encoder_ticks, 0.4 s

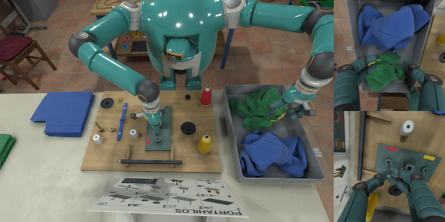R joints 106 49 -89 89 -79 79 44, 513 -109 956, 1 -1 -100, -96 -28 -1, 0, tips 0 -9 145, 12 8 147, -12 3 145. L joints 90 80 -64 89 -81 97 -59, 500 370 1038, 0 0 -100, 0 -100 0, 58, tips 0 38 145, 12 -37 147, -12 -37 147. Torso joints 468. Base. Camera 877 -9 1622, -56 -7 -83, -4 100 -6
3253,2604,1036,3062,1149,2942,2554,0,0,-9,145,12,8,147,-12,3,145,3067,2953,1320,3057,1125,3151,1374,58,0,38,145,12,-37,147,-12,-37,147,468,0,0,2048

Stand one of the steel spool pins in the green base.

3245,2585,1034,3050,1141,2933,2560,0,0,-5,144,12,2,145,-12,2,145,3066,2953,1319,3056,1125,3151,1373,58,0,38,145,12,-37,147,-12,-37,147,468,0,0,2048
